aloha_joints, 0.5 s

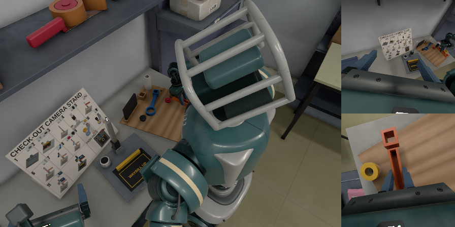R joints 56 55 -79 91 -99 91 -147, 382 -320 70, -34 -2 -94, -4 100 -1, 23. L joints 121 127 -55 122 -50 91 -20, 209 432 538, 80 -34 -50, -46 -88 -14, 110. Torso joints 483. Base. Camera -97 400 1039, 39 -49 -78, -79 -62 -1
[2.105, 2.215, -0.967, 2.138, -0.880, 1.585, -0.348, 1.00, 0.984, 0.965, -1.374, 1.596, -1.723, 1.584, -2.563, 0.21, 0.483, 0.000, 0.000, 0.000]

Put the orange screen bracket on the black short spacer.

[2.105, 2.216, -0.967, 2.138, -0.880, 1.585, -0.348, 1.00, 1.028, 0.928, -1.293, 1.661, -1.610, 1.625, -2.131, 0.16, 0.483, 0.000, 0.000, 0.000]
